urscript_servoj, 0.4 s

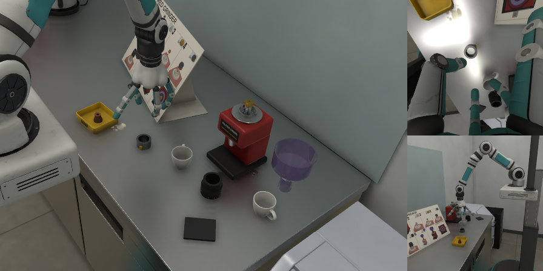R joints -25 46 106 0 28 92, 521 218 166, 0 0 -100, 40 -92 0, 61, tips 0 -39 147, 111 -36 131, 22 31 147, -23 31 146, -113 -37 129. Torso joints 882. Base. Camera -45 -662 975, 50 56 -66, 79 -60 9
servoj([-0.4394, 0.8027, 1.8419, -0.0025, 0.4970, 1.6049])
rq_move(157)
set_thumb([0.000, -0.039, 0.147])
set_index([0.111, -0.036, 0.131])
set_middle([0.022, 0.031, 0.147])
set_ring([-0.023, 0.031, 0.146])
set_little([-0.113, -0.037, 0.129])
set_torso([0.882])
set_base([0.000, 0.000, 0.0000])

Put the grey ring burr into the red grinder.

servoj([-0.4700, 1.0089, 1.7661, 0.0088, 0.3611, 1.4093])
set_index([0.113, -0.037, 0.129])
set_ring([-0.022, 0.032, 0.146])
set_base([0.000, 0.000, 0.0003])
